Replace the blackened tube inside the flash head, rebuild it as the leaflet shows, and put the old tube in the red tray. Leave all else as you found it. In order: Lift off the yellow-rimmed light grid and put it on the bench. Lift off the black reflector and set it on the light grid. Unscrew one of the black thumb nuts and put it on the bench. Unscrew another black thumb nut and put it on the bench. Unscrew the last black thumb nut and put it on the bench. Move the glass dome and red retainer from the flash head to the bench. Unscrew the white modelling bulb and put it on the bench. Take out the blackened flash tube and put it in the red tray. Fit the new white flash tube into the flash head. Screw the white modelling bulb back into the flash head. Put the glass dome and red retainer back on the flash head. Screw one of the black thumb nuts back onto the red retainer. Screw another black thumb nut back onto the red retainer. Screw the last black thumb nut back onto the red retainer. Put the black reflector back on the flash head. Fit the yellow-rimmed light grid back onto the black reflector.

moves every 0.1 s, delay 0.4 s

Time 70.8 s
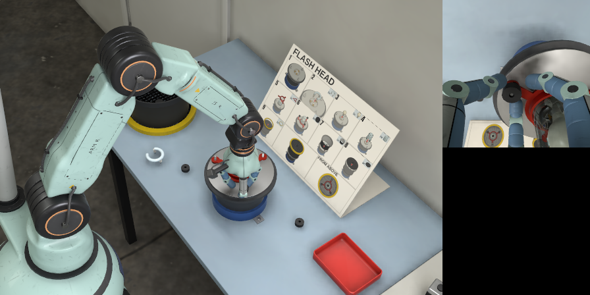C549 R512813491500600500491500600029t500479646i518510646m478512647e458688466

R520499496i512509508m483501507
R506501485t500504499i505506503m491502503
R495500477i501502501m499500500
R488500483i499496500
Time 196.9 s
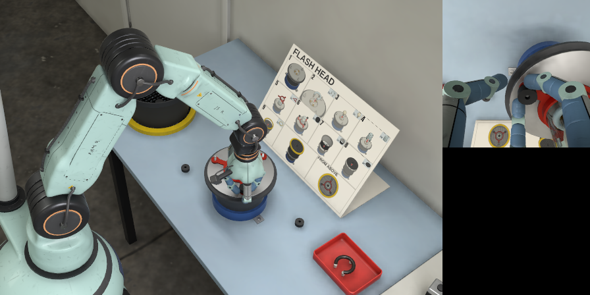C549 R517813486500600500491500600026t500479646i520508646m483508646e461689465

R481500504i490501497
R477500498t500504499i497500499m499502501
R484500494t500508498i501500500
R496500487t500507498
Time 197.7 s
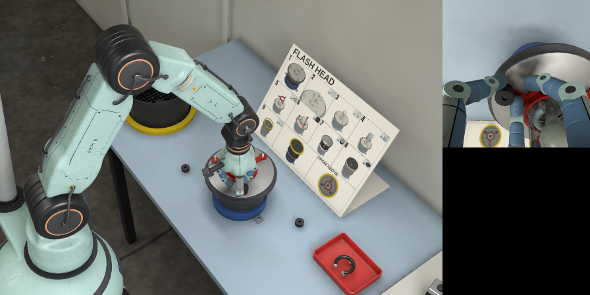C549 R512813490501600500491500600026t500480646i517510645m482516647e457687466

R514501515m505488497
R509500520m500496500
R500500517i491505499m499500501
R491501511i487505498
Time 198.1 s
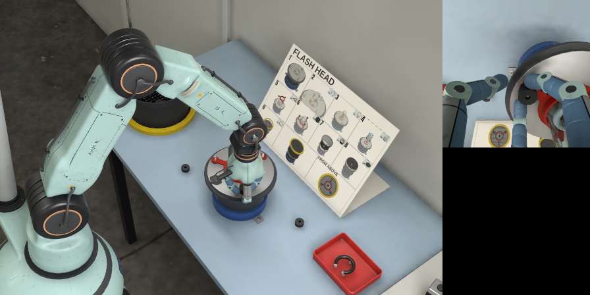C549 R518813486500600500491500600027t500480646i520509647m483513646e461689465

R481500504i490502497
R478500499i497500499
R484500494t500507498i501500500
R496500487t500506498
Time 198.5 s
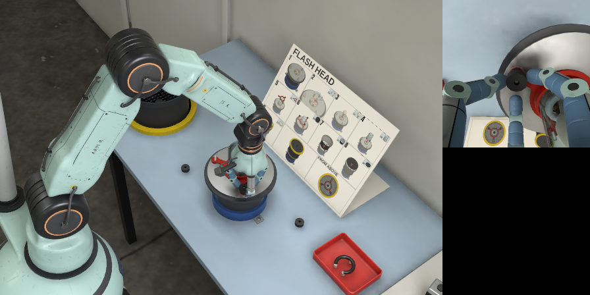C549 R518813492500600500491500600027t500476647i519510646m483510646e461690467

R507501479t500502500
R512501481t500500501
R515501490t500499500m501489498
R514502502t500499500m504484497
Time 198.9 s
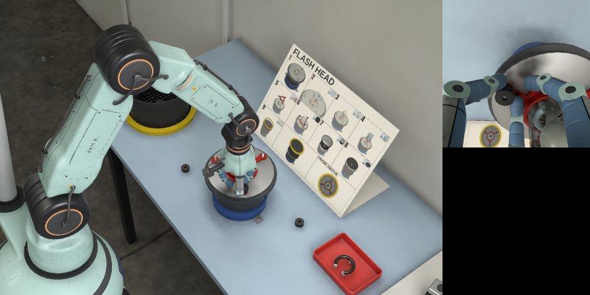C549 R512813490501600500491500600027t500480646i517510645m482516647e457687466

R514501515m505489497
R510500521m500496500
R501500517i493502500m499500501
R491501511i489503499
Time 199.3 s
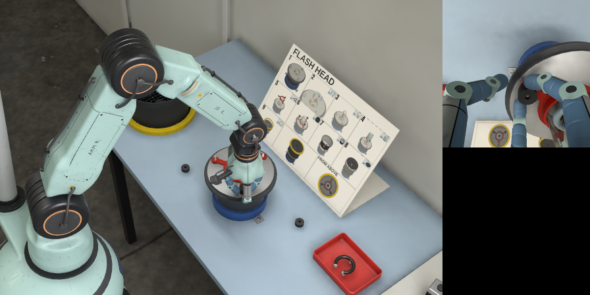C549 R517813486500600500491500600027t500480646i520509646m483513646e461689465

R481500504i490501498
R478501499t500504499i496502499
R485500494t500507498i499501500
R496500487t500507498i502500500
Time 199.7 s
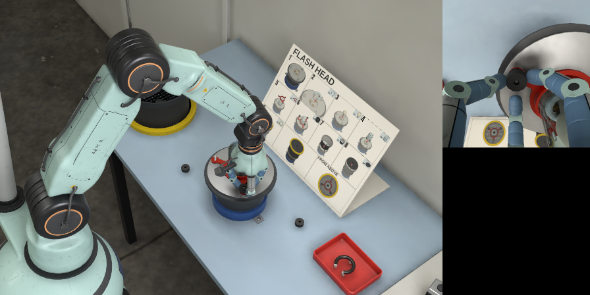C549 R518813492500600500491500600028t500476647i520508647m483510646e461690467

R507501479t500502499
R512501481t500499500m501495499
R514501490m500489499
R515502502m503483497
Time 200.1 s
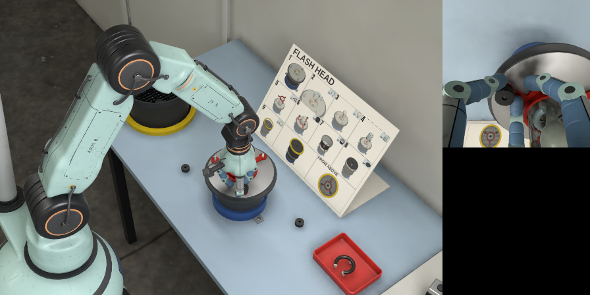C549 R512813490501600500491500600026t500480646i516510646m482516647e457687466

R515501515m505488496
R509500520i497501500m501496499
R500501517m499500501
R494501507i487505498
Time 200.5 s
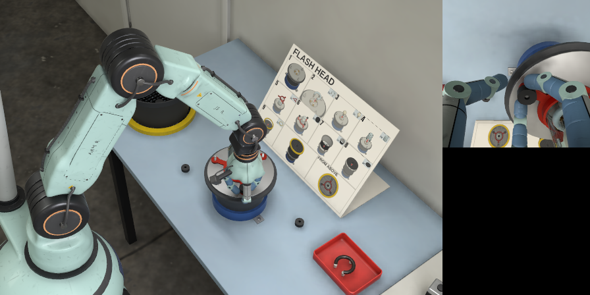C549 R517813486500600500491500600028t500479646i520508646m482513646e461689465

R491500495i490502498
R490500491500492500500t500502499i497500499
R495500495500477500500t500502499i500498500
R499500499500475500500t500501500i502498500
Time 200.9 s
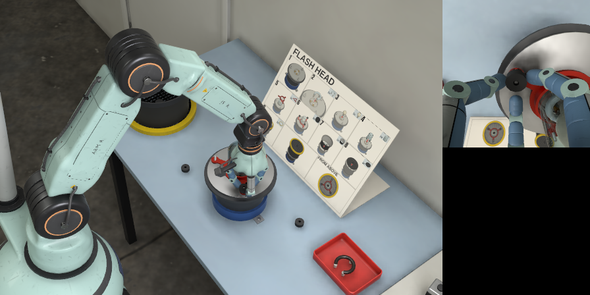C549 R518813492500600500491500600027t500477647i519510646m483510646e461690467

hold
R500500500500497500500
Rm501501499
Rt500504500i497499501m500501500
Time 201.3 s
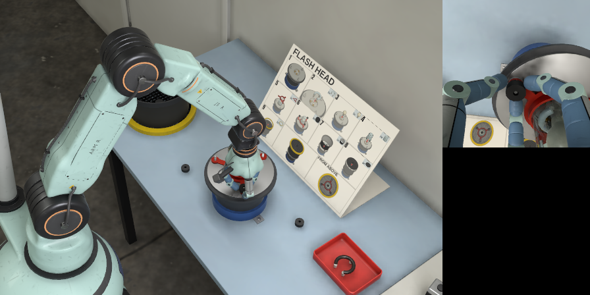C549 R516814490501600500467500594025t500479646i516510646m482510647e460689466

hold
Rt500504500m499500500
Rt500501500i499500500m500499500
R500500500t500506497i492495496m508495497
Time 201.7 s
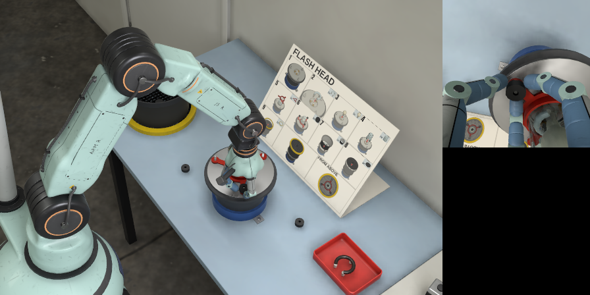C549 R516814490501600500464500593025t500480646i517509646m482511646e460689466

Rt500512494i485491491m516491492
Rt500516492i480488488m520488489
Rt500510495i487492492m512492493
Ri488492493m511492494
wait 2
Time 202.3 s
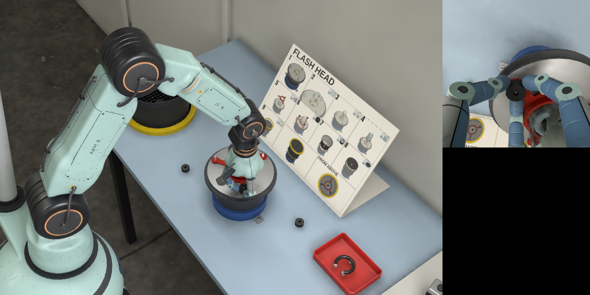C549 R516814490501600500464500593019t500483646i514508646m483510646e460689466

R500499500500507500500
R500499500500513500500
R500499499500516500500
R500499499500516500500
R500499500500516500500t500511495i487491492m512491493
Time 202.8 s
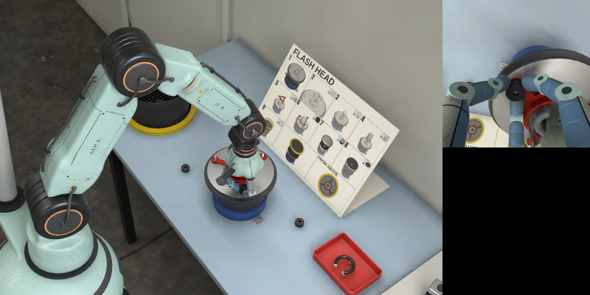C549 R516814490501600500468500595019t500483646i514508646m484510646e460689466

R500499500500516500500t500513494i485490491m514490492
R500499499500517500500t500511495i487491492m512491493
R500499499500516500500t500510495i488492493m511492494
R500499499500515500500t500511495i487491492m512491493
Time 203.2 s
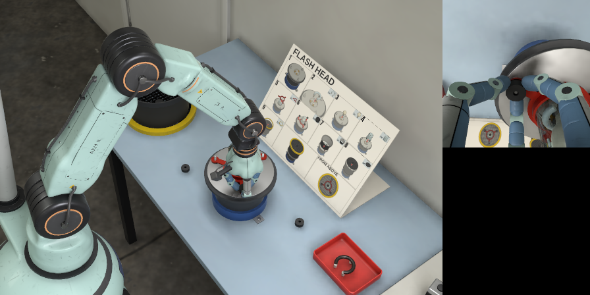C549 R516814490500600500491500600019t500483646i514508646m484510646e460689466

R500499499500513500500t500512494i485490490m514489492
R500499499500508500500t500514493i482489489m515488491
Ri481488488m516487490
Ri482488488
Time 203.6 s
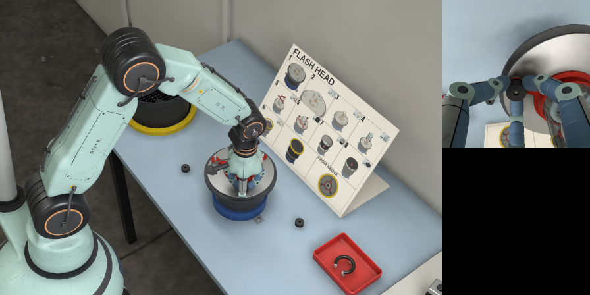C549 R516814490500600500515500599019t500484646i514508646m484510646e460689466

hold
Rt500511495i486491492m512490493
Rt500504498i495497498m504497498
Rt500499500i501501500m499501500
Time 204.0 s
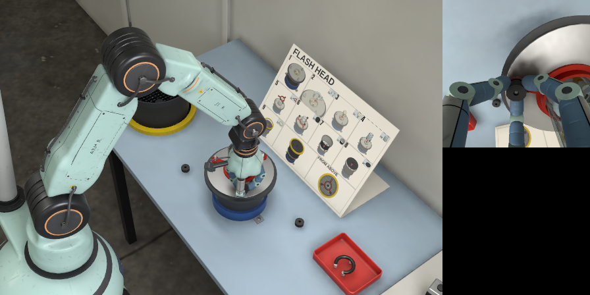C549 R516813490500600500522500597022t500483646i516509647m483512646e460689466

Rt500498500i502501500m498501500
Rt500498500
R500500500
R500500500500497500500
R500500500500483500500
R499500498500470500500
R497500490500478500500
R496500484500491500500m501499500
R502500489m503497499
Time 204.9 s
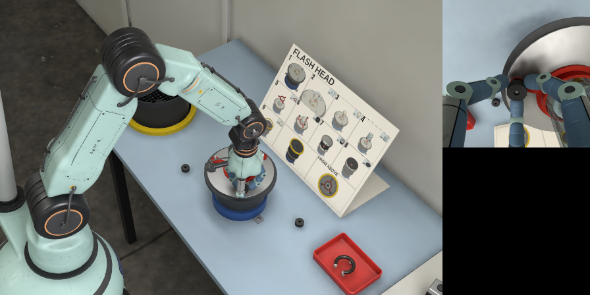C549 R516813490500600500511500599025t500481646i517510646m482512646e460689466

R509501499m506494498
R514501511m507494498
R513500520m504498499
R505500519i495501499m501500500
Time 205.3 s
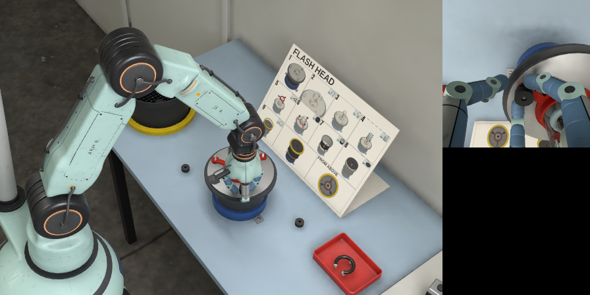C549 R516813485501600500491500600028t500481646i517510646m478514647e459688464

R496500515i488505498
R486500508i486505497
R478500502i489503497
R479501496t500507498i497502500
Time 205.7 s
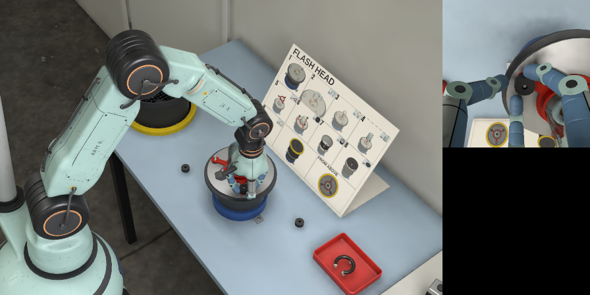C549 R519813491500600500490500600028t500481646i528503648m484510645e462690467

R488500491t500510497i501501501
R501500483t500506497
R510501479t500501500
R514501485t500498500i501500500m502492498
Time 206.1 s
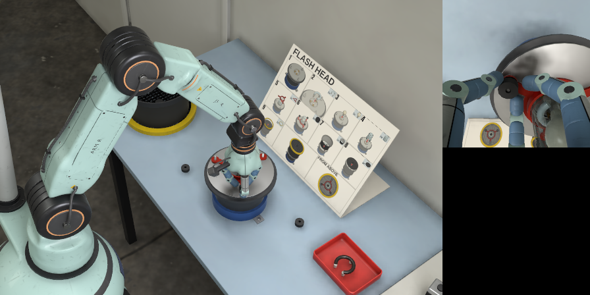C549 R512813492501600500490500600023t500478647i514509645m483511646e458688467

R515501495i501500500m500483498
R515501508m502480497
R514500518m504485497
R506500518i494501499m500495500
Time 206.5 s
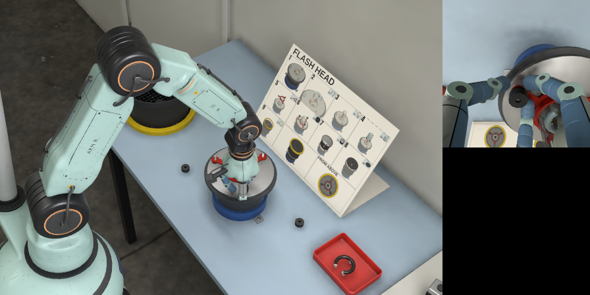C549 R515813486501600500490500600029t500482645i516509646m484528647e459688464

R496501515i488507499m498501501
R486500510i485510499
R479500503t500503500i488505498m499503501
R481501497i497501499
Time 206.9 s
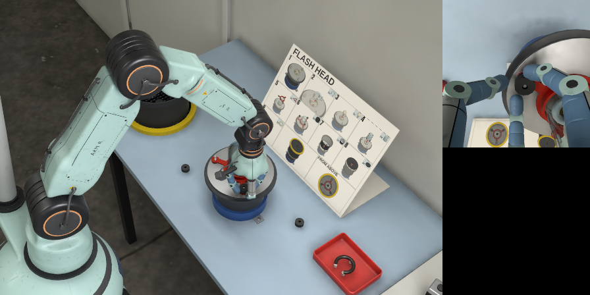C549 R519813490500600499490500600026t500481645i528501647m486507644e462690467

R489500491t500510497i501499500
R501500483t500506498i503499501
R510500479t500501499
R514501485t500499500m502492498
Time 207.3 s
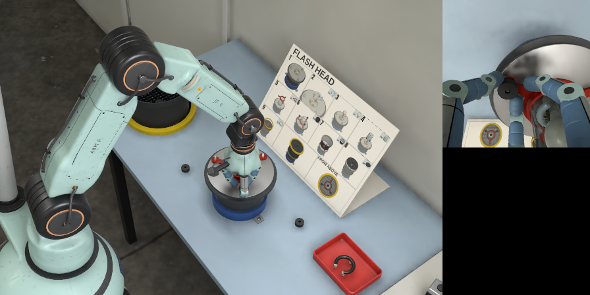C549 R512813492501600500491500600024t500478647i513511645m483511646e458688467

R514501495t500498501i501500500m500483499
R507501505m500479498
R498500512500498500500m503482497
R496500511500485500500m502487497
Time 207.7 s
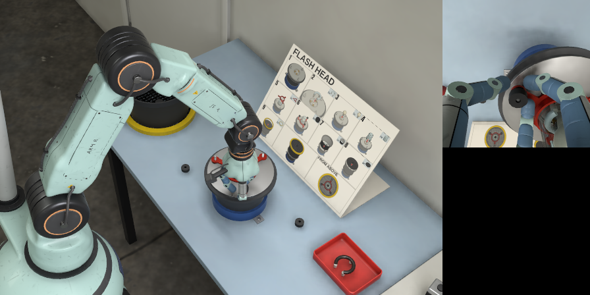C549 R515813486501600500490500600030t500482645i516510646m486529646e459688464

R498500505500474500500i497501499
R499500501500480500500m503494497
R499500500500493500500i499500500m505500498
Rm505502499
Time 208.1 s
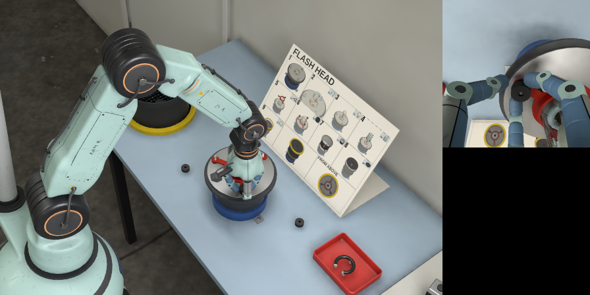C549 R516813489500600500482500598023t500481646i518509646m481506646e460689466

Rt500504501i497498501m503506501
Rm502508502
Rt500505500i499499500
Rt500505497i493496496m510501497
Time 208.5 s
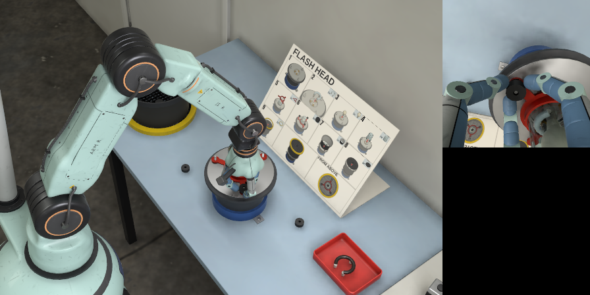C549 R516814490500600500464500593023t500481646i516510646m481502645e460689466

R500500500t500510494i486492491m518492491
Rt500515491i480489487m523487486
Rt500512493i484491490m519489489
Rt500509495i487494493m515491491
hold
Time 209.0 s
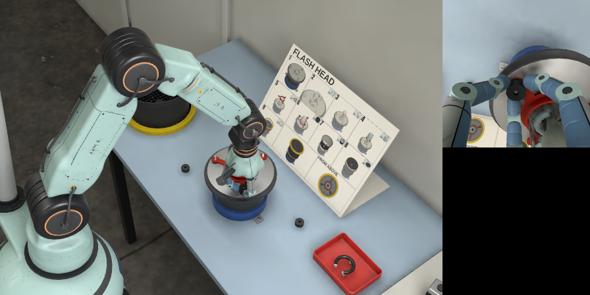C549 R516813490500600500464500593021t500483647i515509647m481508647e460689466

Rm515491492
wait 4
R500498499i487495494m515490492
hold
Rt500510495i486495493m516489490
Rt500512495i484493492m518488489
Rt500513494i482492490m519488488
R499498500500503500500t500514493i481491489m520488487
R499498500500510500500
R500498500500515500500
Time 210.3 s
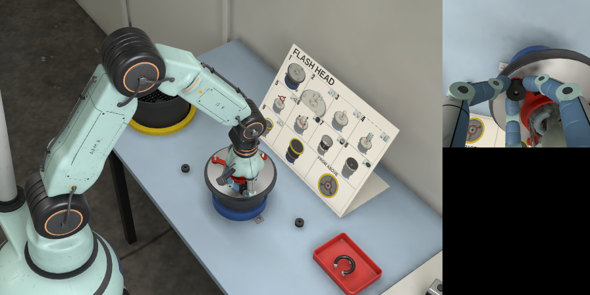C549 R516813490500600500464500593019t500484646i514510646m481504646e460689466

R500498500500517500500m520488487
R499498500500514500500
R499498500500509500500
R500500500500500500500
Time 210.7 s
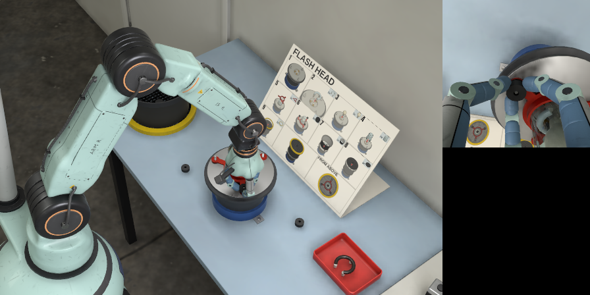C549 R516813490500600500476500597018t500484646i514509646m482504645e460689466

hold
hold
hold
Ri481493490m519487487
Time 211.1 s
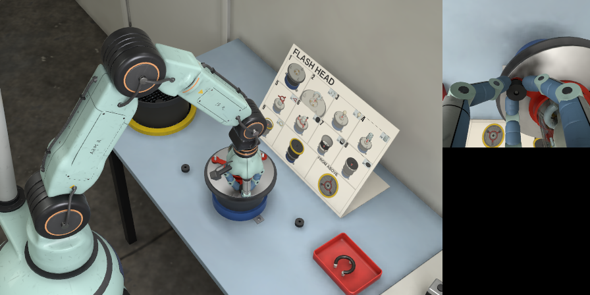C549 R516814490500600500488500599018t500484646i514509646m482504645e460689466

Rt500512494i483493491m517488489
Rt500506498i492497497m508494496
R500499500t500499500i501500500m500501500
R500499500500500500500t500497500i502501500m498502500
Rt500496500i503502500m496502500
Rt500493500i505503500m495505500
Ri505503500m496507501
Ri504502500m500506501
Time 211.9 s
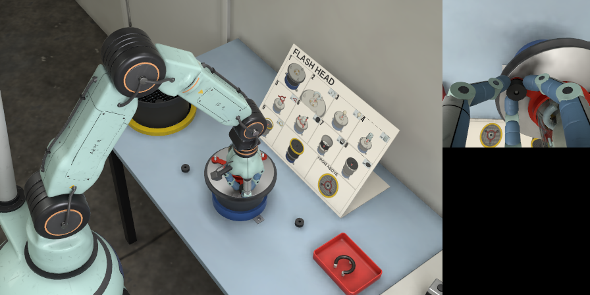C549 R516813490500600500487500599022t500482646i516510647m481504646e460689466

R500499500
R500492500i501500500
R500482500m501501500
R500469500
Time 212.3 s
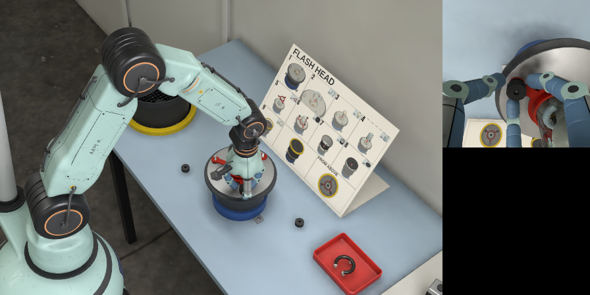C549 R516813490500600500487500599034t500476646i521513646m477510646e460689466

R500459500
R500456500
R500461500
R504470499
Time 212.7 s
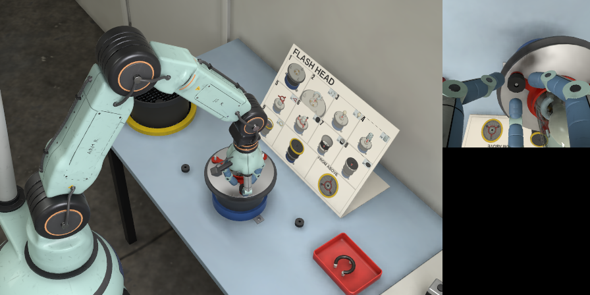C549 R516806490500600500487500599034t500475646i522513647m478512646e456686464

R510482499
R523496498500501500500
R535508497
R542517497500501500500
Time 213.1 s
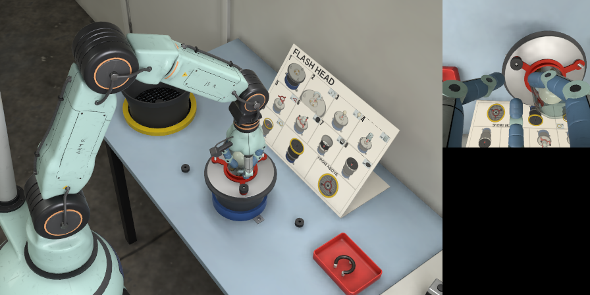C549 R516789489500600500487500599034t500475646i522513647m478512646e448681461

R545522496500501500500
R545526495
R544529496500501499500
R538535497500502499500
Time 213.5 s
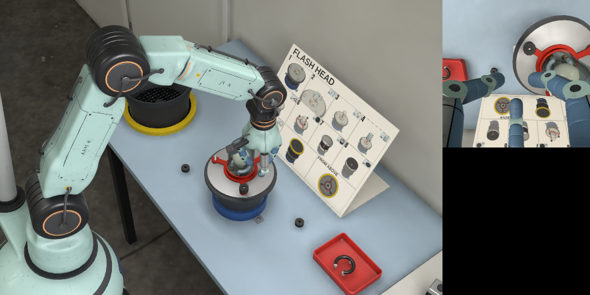C549 R530790488500600500488500599034t500475646i522513647m478512646e458687463

R529541498
R520547498500501499500
R513550498500501499500
R508550499
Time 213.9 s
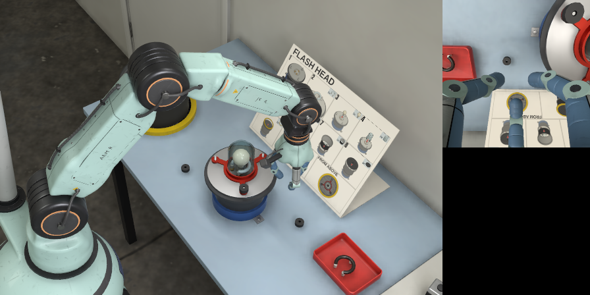C549 R548803487499600500490500599034t500475646i522513647m478512646e475700465

R504547500
R501537500
R499525500
R499514500
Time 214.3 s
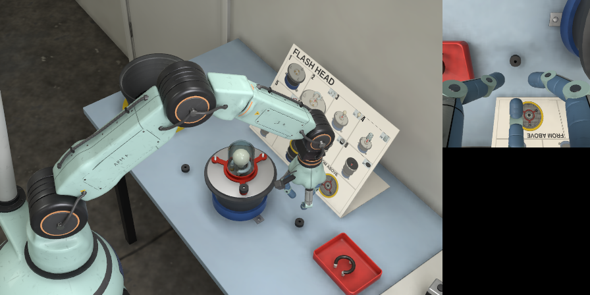C549 R555824486499600500491500600034t500475646i522513647m478512646e486713467

hold
R500501500
hold
hold
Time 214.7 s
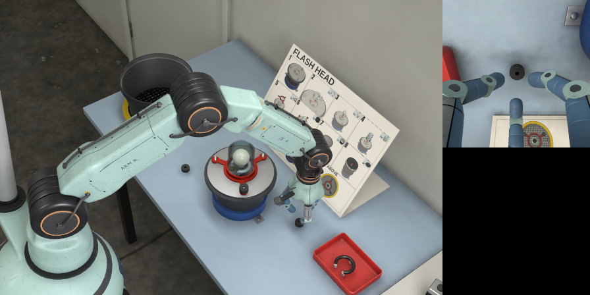C549 R555836486500600500491500600034t500475646i522513647m478512646e490719468

hold
hold
hold
R500501500
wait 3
R500510501
R500520501t500505500i496498500m504498500
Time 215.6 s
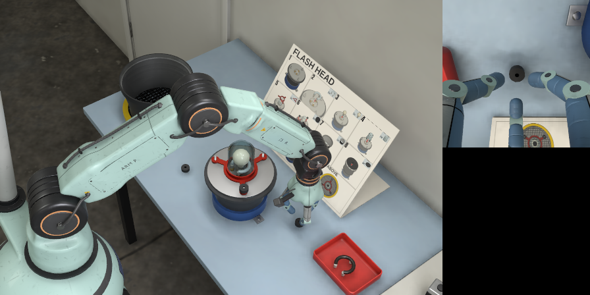C549 R555836486500600500491500600034t500475646i522513647m478512646e490719468

R500522500
R500519500i496497500
R500511500t500505500i496497500m504498500
Rt500505500i496497500m504498500
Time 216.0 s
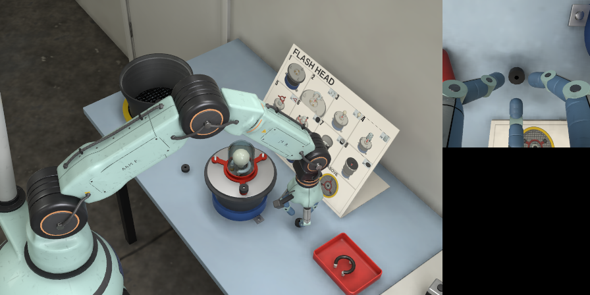C549 R555840486500600500491500600033t500476646i521512647m479512646e491722469

Ri496498500m504498500
Rt500501499i498499499m501499499
Rt500505497i492496496m507496496
Rt500510495i486492492m513492493
